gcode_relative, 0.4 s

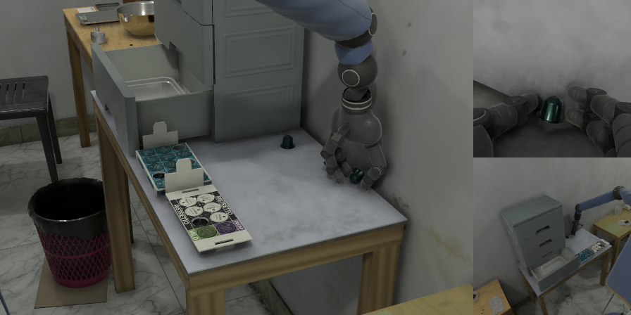R 967 -335 9, 14 11 -98, -41 91 4, 35, tips 0 -30 177, 15 28 178, -15 28 178. Base. Camera 224 -1342 695, 37 81 -46, 91 -42 0

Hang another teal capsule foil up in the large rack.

G91 G1 X0.1 Y-0.1 Z1.2 A0.2 B0.0 C0.2 S31.8
M100 (thumb) 0.0 4.1 -0.6
M100 (index) 0.0 -3.6 0.5
M100 (middle) 0.0 -2.7 0.0
